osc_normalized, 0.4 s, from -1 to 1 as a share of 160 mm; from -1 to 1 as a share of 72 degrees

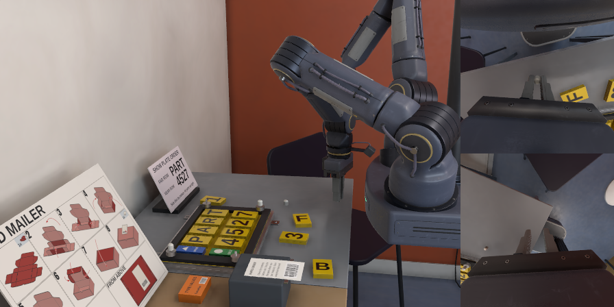R 253 -387 945, 0 0 -100, -89 -45 0, 25. L 252 -129 852, 0 0 -100, 32 95 0, 13. Base. Camera 203 1341 1413, 23 -93 -28, -97 -23 -4

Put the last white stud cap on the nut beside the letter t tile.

[0.358, 0.513, -0.185, -0.002, -0.002, 0.096, 0.55, 0.304, 0.526, 0.218, -0.004, -0.002, 0.116, 1.00, 0.000, 0.000, 0.000]
